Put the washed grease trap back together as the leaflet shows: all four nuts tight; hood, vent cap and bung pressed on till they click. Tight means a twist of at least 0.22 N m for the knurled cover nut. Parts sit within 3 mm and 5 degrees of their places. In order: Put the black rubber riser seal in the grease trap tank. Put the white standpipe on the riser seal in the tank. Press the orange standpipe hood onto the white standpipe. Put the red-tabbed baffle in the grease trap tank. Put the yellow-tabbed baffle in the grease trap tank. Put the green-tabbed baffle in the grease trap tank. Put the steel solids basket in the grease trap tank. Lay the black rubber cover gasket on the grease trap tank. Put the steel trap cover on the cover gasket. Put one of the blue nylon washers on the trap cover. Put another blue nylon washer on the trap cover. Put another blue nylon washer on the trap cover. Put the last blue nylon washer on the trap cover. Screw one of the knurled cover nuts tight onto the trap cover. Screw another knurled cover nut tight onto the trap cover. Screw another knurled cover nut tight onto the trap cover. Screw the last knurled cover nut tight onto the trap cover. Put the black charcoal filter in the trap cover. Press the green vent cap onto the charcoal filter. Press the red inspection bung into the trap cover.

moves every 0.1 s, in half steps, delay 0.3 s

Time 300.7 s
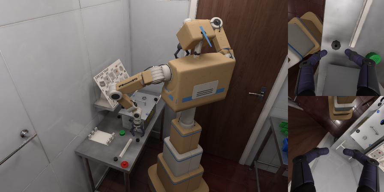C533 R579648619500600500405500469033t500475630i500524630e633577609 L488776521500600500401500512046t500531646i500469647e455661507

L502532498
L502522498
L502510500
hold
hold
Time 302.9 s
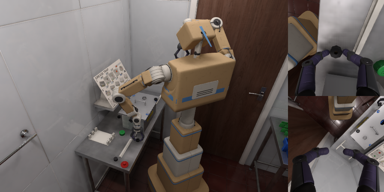C533 R579648619500600500405500469033t500475630i500524630e633577609 L488787521500600500401500512030t500524646i500477647e459668510

Lt500488496i500519493
Li500519493
Lt500486495i500519493
L502494498
L502492498
L502474500t500487496e490484503
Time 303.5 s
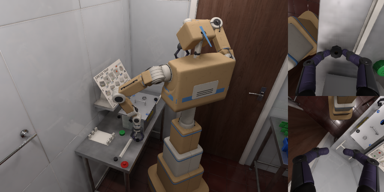C533 R579648619500600500405500469033t500475630i500524630e633577609 L488787521500600500401500512028t500523646i500479646e459668510

L502452502
L499426508
L499408514
L496396522
L493396528
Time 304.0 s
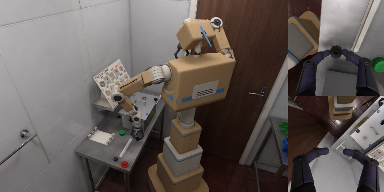C533 R579648619500600500405500469033t500475630i500524630e633577609 L488780521500600500401500512027t500523646i500479646e455662508

L493396531
L495396534e484444504
L496400540e488450519
L496402548e489452529
L497410558
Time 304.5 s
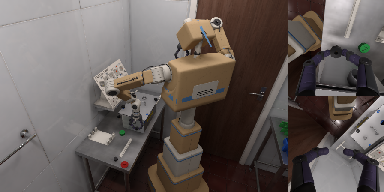C533 R579648619500600500405500469033t500475630i500524630e633577609 L486754528501600501401500512027t500523646i500479646e449646504

L500418570
L503432581
L508446591
L511454597e520470590
L511458597e524456589
